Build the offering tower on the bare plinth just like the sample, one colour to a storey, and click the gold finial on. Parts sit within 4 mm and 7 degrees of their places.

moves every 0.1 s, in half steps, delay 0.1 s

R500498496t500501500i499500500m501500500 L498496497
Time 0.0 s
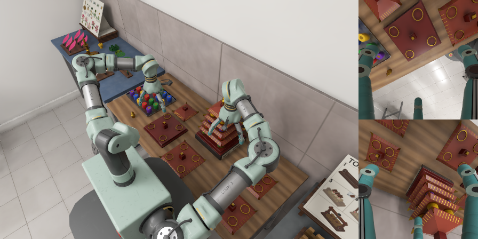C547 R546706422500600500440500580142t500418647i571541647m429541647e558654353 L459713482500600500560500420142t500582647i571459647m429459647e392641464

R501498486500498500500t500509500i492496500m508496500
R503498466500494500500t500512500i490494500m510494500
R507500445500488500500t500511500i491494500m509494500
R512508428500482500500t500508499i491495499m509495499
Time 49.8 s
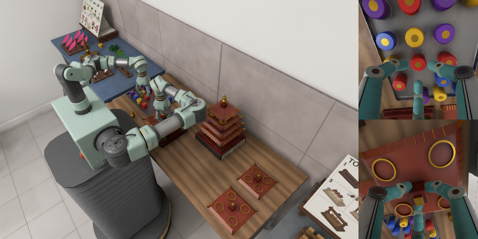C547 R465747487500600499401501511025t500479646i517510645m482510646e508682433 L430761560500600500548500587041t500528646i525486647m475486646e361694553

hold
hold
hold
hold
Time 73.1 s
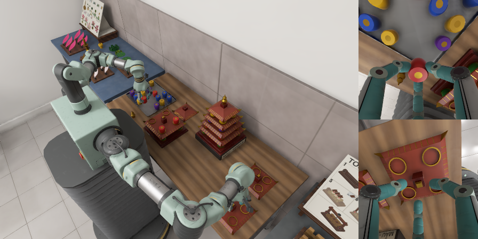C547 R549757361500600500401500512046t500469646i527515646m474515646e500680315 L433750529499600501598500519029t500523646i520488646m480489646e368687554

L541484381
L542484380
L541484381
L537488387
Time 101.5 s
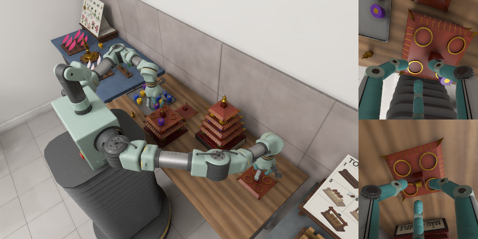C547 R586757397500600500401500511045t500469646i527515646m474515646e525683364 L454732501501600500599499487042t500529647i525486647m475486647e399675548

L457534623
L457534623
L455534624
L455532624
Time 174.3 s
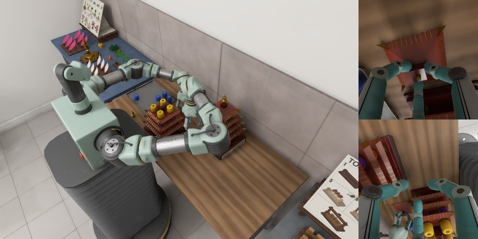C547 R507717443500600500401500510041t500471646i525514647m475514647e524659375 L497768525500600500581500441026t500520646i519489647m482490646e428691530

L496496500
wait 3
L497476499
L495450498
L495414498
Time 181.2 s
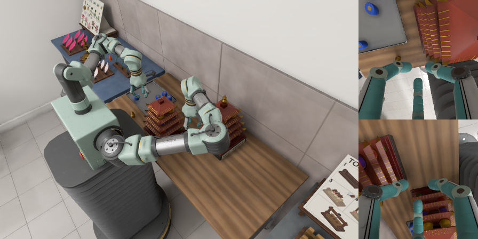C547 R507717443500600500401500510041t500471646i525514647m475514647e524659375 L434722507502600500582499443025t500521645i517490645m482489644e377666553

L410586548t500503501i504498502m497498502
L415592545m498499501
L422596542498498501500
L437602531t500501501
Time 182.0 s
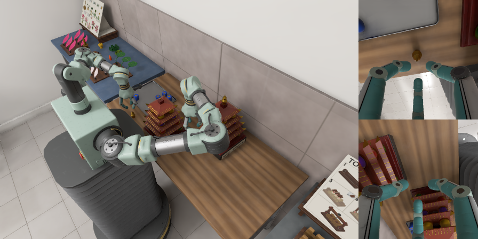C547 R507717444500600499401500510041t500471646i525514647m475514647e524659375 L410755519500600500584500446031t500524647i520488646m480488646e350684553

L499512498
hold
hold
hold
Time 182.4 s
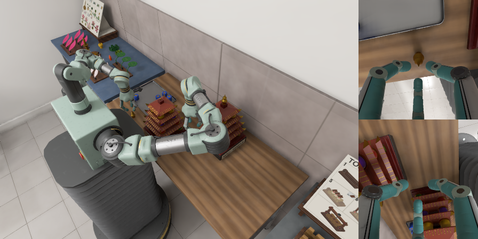C547 R507717444500600499401500510041t500471646i525514647m475514647e524659375 L410758519500600500584500446031t500524647i520488646m480488646e350685553

hold
hold
hold
L501496497
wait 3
L499512498
L499530498
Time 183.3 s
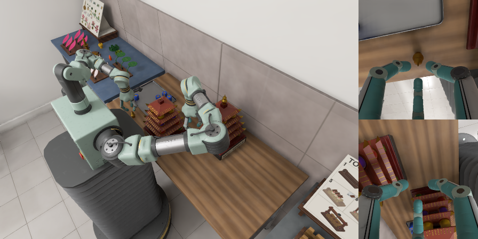C547 R507717444500600499401500510041t500471646i525514647m475514647e524659375 L411757519500600500584500446031t500524647i520488646m480488646e350685553

L498544496
L498550496
L499544498
L499536498t500495500i497502500m503502500
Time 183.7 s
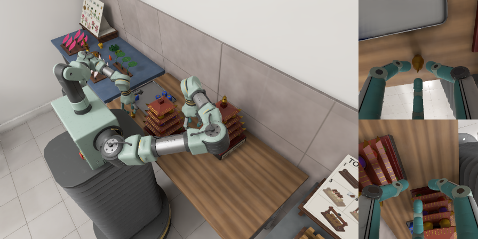C547 R507717444500600499401500510041t500471646i525514647m475514647e524659375 L410766519500600500584500446031t500524647i520488646m480488646e352689553

L499522498499500498500i496502500m504502500
L499510498t500494500m504502500
Lt500495500i496502500m504503500
L499498498t500495500i496503500m504503500
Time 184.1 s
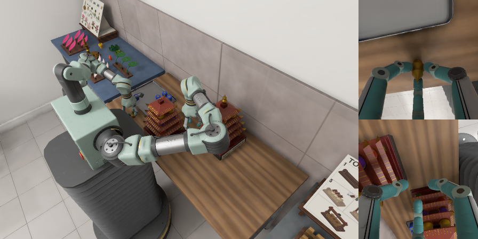C547 R507717444500600499401500510041t500471646i525514647m475514647e524659375 L411770519501600500584499446022t500518647i517490647m483490647e351691553

L499498498t500495500i496503500m504503500
Lt500495500i496503500m504502500
Lt500499500i499500500m505502500
L499494498t500497498i497502498m503501498
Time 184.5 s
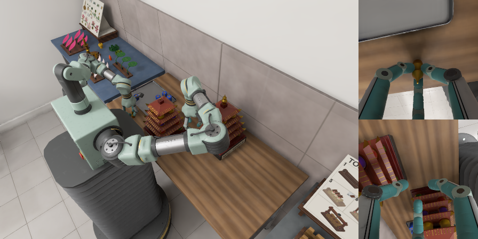C547 R507717443500600499401500510041t500471646i525514647m475514647e524659375 L411770519501600500584499446014t500514647i514492647m487492647e351691553

L499480498t500493497i492505496m507504496
L502458499t500493497
L511428499t500492497i490506495m508505496
L526408497t500492496m509506495
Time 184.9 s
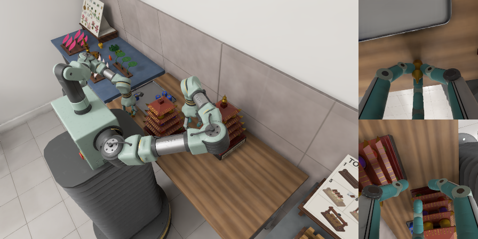C547 R507717444500600499401500510041t500471646i525514647m475514647e524659375 L411766519501600500584499446012t500513647i513492647m488493646e351688553

L549398499i489507494m510506494
L570398499t500491495i488508493m511507493
L584402500t500490495i487508493m512507493
L590406499
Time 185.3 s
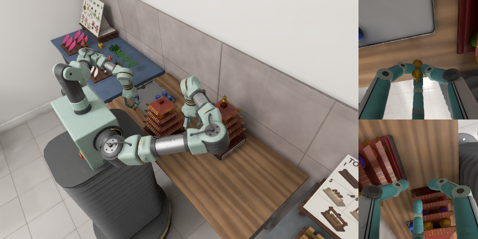C547 R507717443500600499401500510041t500471646i525514647m475514647e524659375 L420748520501600500584499446011t500512646i513492647m488493646e361680554

L592408494t500491496i488507493m511506494
L589408489
L586406479
L581404470
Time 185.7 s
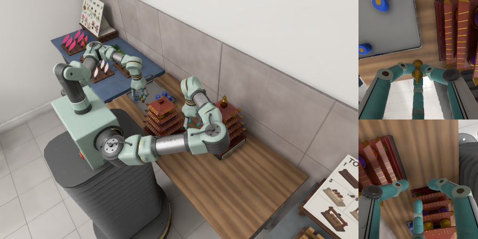C547 R507717444500600499401500510041t500471646i525514647m475514647e524659375 L436732519501600500584499446011t500512646i513492647m488493646e377671554

L575404458
L569404447
L562406437
L557406429
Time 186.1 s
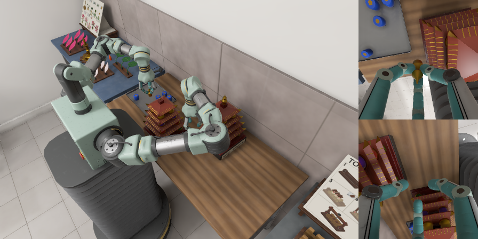C547 R507717443500600499401500510041t500471646i525514647m475514647e524659375 L451713510501600500584499446011t500512646i513492647m488493646e393660549

L552410423
L546416416
L544438417
L542464421
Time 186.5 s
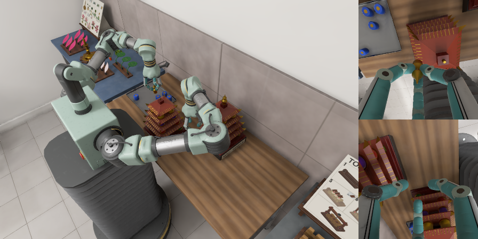C547 R507717443500600499401500510041t500471646i525514647m475514647e524659375 L460700498501600500584499446011t500512646i513492647m488493646e406650540

L529498444
L515520469
L504522491
hold
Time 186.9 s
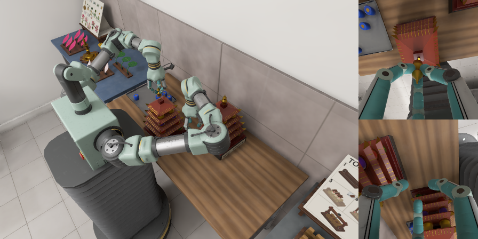C547 R507717443500600500401500510041t500471646i525514647m475514647e524659375 L465700489500600500584500446011t500512646i513492647m488493646e414650536

hold
hold
hold
hold
hold
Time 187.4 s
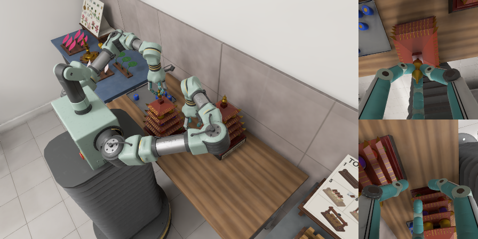C547 R507717443500600500401500510041t500471646i525514647m475514647e524659375 L465701489501600500584499446011t500512646i513492647m488493646e414651536

L494498501
hold
L494498501
hold
Li488508493m512506494
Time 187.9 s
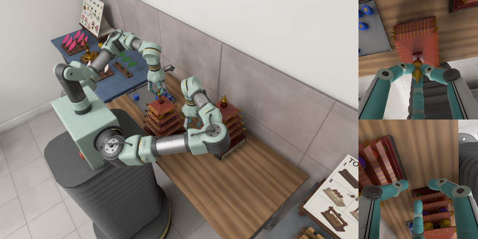C547 R507717443500600500401500510041t500471646i525514647m475514647e524659375 L465701489501600500584499446011t500512646i513492647m488493646e413651537

hold
hold
L499506498
L501514497
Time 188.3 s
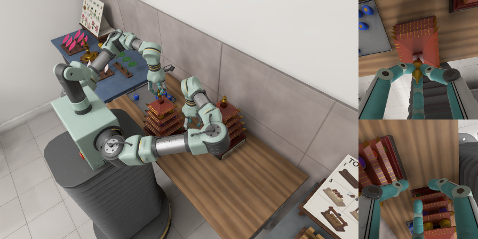C547 R507717443500600500401500510041t500471646i525514647m475514647e524659375 L465701489501600500584499446011t500512647i513493647m488493646e413651537

L501518497
L499516498
L497512499
L497510499
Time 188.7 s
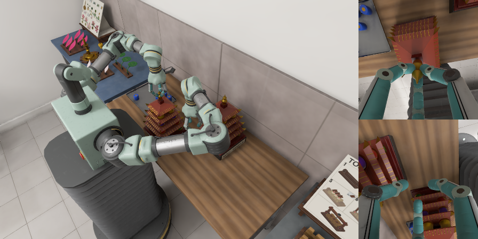C547 R507717443500600500401500510041t500471646i525514647m475514647e524659375 L465704489501600500584499446011t500512647i513493647m488493646e414653537

L497510499
L497510499
hold
Li487509492m512506493
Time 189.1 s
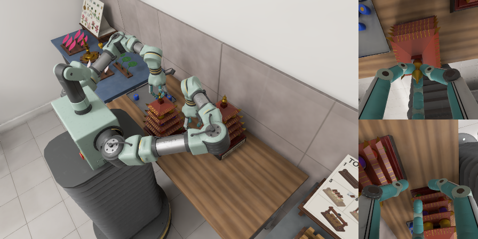C547 R507717443500600500401500510041t500471646i525514647m475514647e524659375 L465706489501600500584499446011t500512647i513493646m488493646e414654537

Lt500489495i486510491m514507492
Lt500488494i484510490m516508491
Li483511490
hold
L497506499
L498510501
L498512501
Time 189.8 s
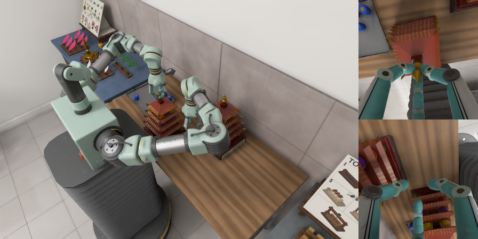C547 R507717443500600500401500510041t500471646i525514647m475514647e524659375 L465706489501600500584499446011t500512646i513493646m488493646e415654537

L498512501
L497514499
L497512499
L498508501t500487493i483510490m516509490
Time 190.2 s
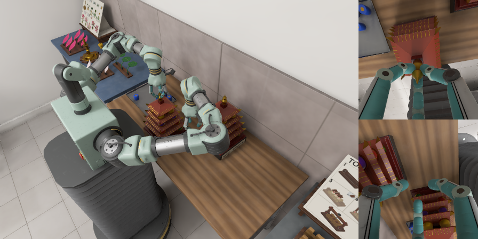C547 R507717443500600500401500510041t500471646i525514647m475514647e524659375 L465706489501600500584499446011t500512646i513493646m488493646e415654537

L498502501
L498498501
L497496499
L497494499
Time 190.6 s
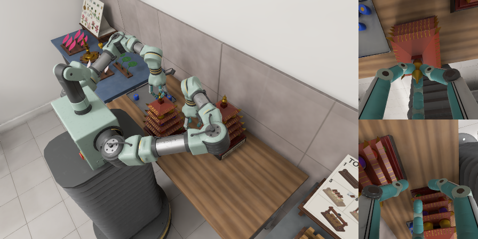C547 R507717443500600499401500510041t500471646i525514647m475514647e524659375 L465706489500600500584500446011t500512646i513493647m488493646e415654537

L495492498
Lt500491496i488507494m511506494
hold
L497494499i488507493
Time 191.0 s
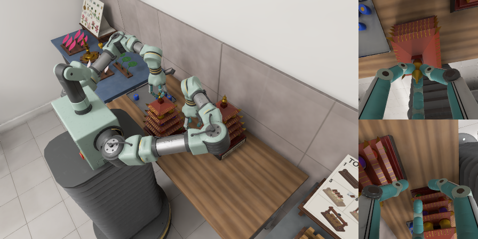C547 R507717443500600500401500510041t500471646i525514647m475514647e524659375 L465705489501600500584499446011t500512646i513492647m488493646e414654537

hold
hold
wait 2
L497500499
L497504499
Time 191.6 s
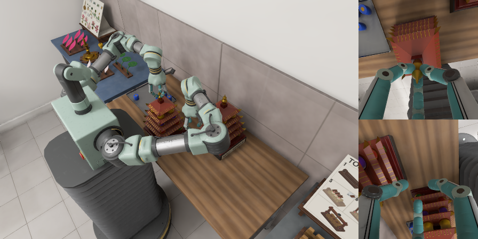C547 R507717443500600500401500510041t500471646i525514647m475514647e524659375 L465705489501600500584499446011t500512647i513492647m488493646e414654537

L497506499
L497504499t500493496i491506495m509505495
Lt500498499i497502499m503502499
Lt500501500i501500500m499500500
Lt500502500i502499500m498499500
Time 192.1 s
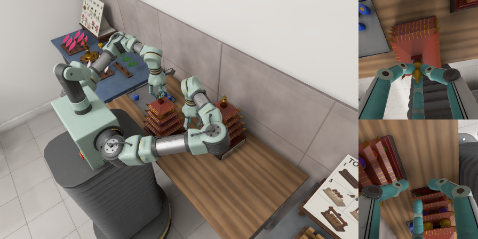C547 R507717443500600500401500510041t500471646i525514647m475514647e524659375 L465706489501600500584499446013t500514647i514492647m487493647e414654537

Lt500503500i503498500m497498500
Lt500504500i504498500m496497500
L496498500t500514500i511493500m488493500
Li508495500m491494500
Lt500509500i506497500m494496500
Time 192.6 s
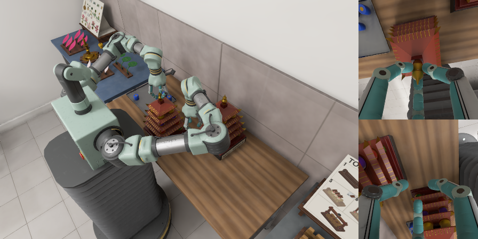C547 R507717443500600500401500510041t500471646i525514647m475514647e524659375 L465706489501600500584499446029t500522647i520488647m480489646e414654537

Lt500502500m498499500
L497494499
L498478501
L496458500t500504500i504498500m496498500
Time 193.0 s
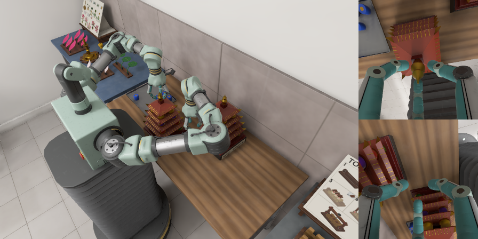C547 R507717443500600500401500510041t500471646i525514647m475514647e524659375 L465706489501600500584499446038t500527647i524487647m477486646e414654537

L480436504t500512500i511494500m489494500
L460424510t500515500i513492500m487492500
L428428523
L403440531
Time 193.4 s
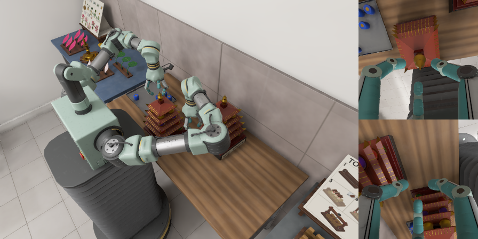C547 R507717443500600500401500510041t500471646i525514647m475514647e524659375 L461695490501600500584499446062t500539647i533481647m467481647e408646538

L386454536
L381460536
L381464536
L381464536
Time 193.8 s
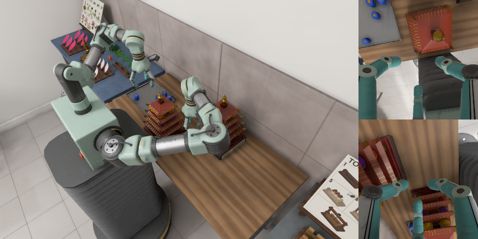C547 R507717443500600500401500510041t500471646i525514647m475514647e524659375 L442687496502600500584499446069t500543647i537479647m463478646e389643544

L383464535
L383466535
L388470533
L398476530
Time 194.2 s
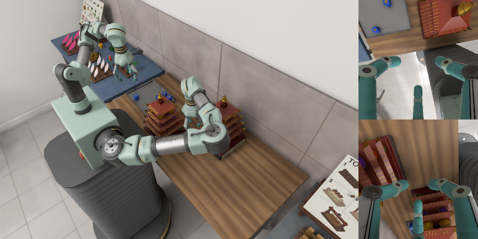C547 R507717443500600500401500510041t500471646i525514647m475514647e524659375 L421681503502600500584499446070t500543647i537478647m463478646e368642547

L421486522
L447496515
L474500507
hold
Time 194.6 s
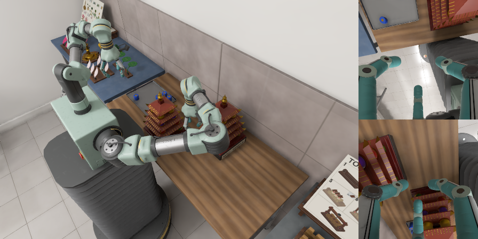C547 R507717443500600500401500510041t500471646i525514647m475514647e524659375 L408679507501600500584499446070t500543647i537478647m463478646e355644547

hold
hold
L498498496
hold
